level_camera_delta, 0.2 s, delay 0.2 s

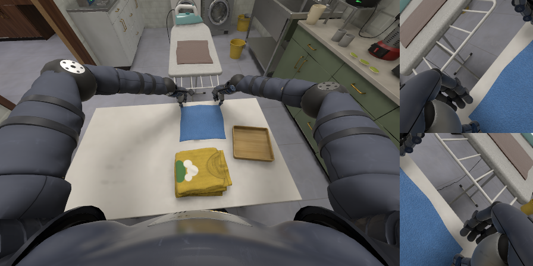R 108 565 587, 0 100 0, -42 0 91, 28, tips 15 26 124, 21 68 125, 4 68 125, -12 69 122, -28 71 109. L -99 565 572, 0 100 0, -25 0 -97, 28, tips 15 -26 124, 21 -68 125, 4 -68 125, -12 -69 122, -28 -71 109. Base. Head 0 57. Camera 623, 0 84 54, 100 0 0

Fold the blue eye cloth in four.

R499522499501505503501t500500500i500500500m500500500r500500500l500501500 L500523500502495499499t500500500i500500500m500500500r500500500l500500500 B500500500 E499500
